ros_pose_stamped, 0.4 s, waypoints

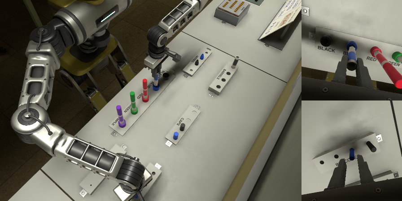R 529 -380 106, 0 0 -100, -19 -98 0, 24. L 294 58 118, 0 0 -100, 0 -100 0, 18. Base. Camera 667 -479 906, -33 43 -84, 80 60 0
right_pose: {position: {x: 0.5293, y: -0.3796, z: 0.1059}, orientation: {x: -0.995, y: 0.095, z: -0.002, w: 0.000}}
right_gripper: {position: 0.0245}
left_pose: {position: {x: 0.2939, y: 0.0584, z: 0.1181}, orientation: {x: -1.000, y: 0.002, z: 0.001, w: 0.000}}
left_gripper: {position: 0.0184}
base: {forward: 0.0000, left: 0.0000, turn_left: 0.000}

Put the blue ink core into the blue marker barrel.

right_pose: {position: {x: 0.5300, y: -0.3796, z: 0.0877}, orientation: {x: -0.995, y: 0.095, z: -0.002, w: 0.000}}
left_pose: {position: {x: 0.2956, y: 0.0586, z: 0.0969}, orientation: {x: -1.000, y: 0.003, z: 0.001, w: 0.000}}
left_gripper: {position: 0.0157}
base: {forward: 0.0001, left: 0.0000, turn_left: 0.000}
